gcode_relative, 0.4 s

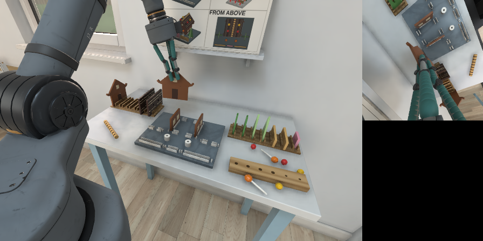R 641 48 1023, 5 -28 -96, -99 -17 0, 14. Base. Camera 48 -207 1248, 77 29 -56, 36 -93 1

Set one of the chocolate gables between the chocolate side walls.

G91 G1 X-6.7 Y-53.2 Z-28.3 A-0.4 B0.2 C-9.3 S9.3
